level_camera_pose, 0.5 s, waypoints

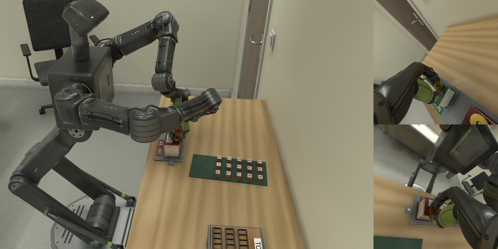R -12 786 1107, -7 100 2, -92 -7 38, 20, tips 14 28 125, 24 62 126, 6 63 126, -10 40 66, -21 39 59. L -2 785 1294, 3 100 7, -52 8 -85, 19, tips 16 -30 124, 24 -64 125, 6 -63 124, -10 -40 65, -21 -39 58. Base. Camera 880, 2 55 84, 100 -3 0
R497696527493600502408493538020t500500500i500500500m500500500r500500500l500500500 L500696574503600507448508415019t500500500i500500500m500500500r500500500l500500500 B500500500

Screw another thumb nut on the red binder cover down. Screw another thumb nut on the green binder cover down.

R498696527499600507486493599003t502516494i498491497m499492496r500500495l502500496 L500696574507600500400507500002t501480494i499510497m500508497r500500494l500500495
